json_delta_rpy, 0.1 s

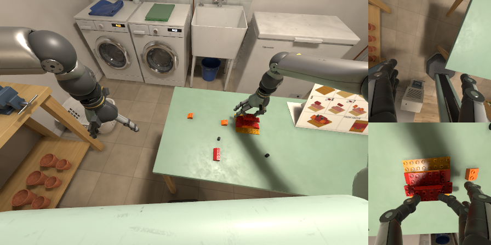R 592 -383 898, 0 0 -100, 17 99 0, 35, tips 0 -28 145, 23 77 145, 0 25 146, -23 77 145. L 421 242 1059, 0 0 -100, 0 -100 0, 126, tips 0 76 145, 23 -74 147, 0 -74 147, -23 -74 147. Base. Camera 127 -3 1528, 56 -2 -83, -4 -100 0

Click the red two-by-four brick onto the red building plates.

{"right": {"position": {"x": -0.6, "y": -0.5, "z": -0.7}, "grip": 0.17}}
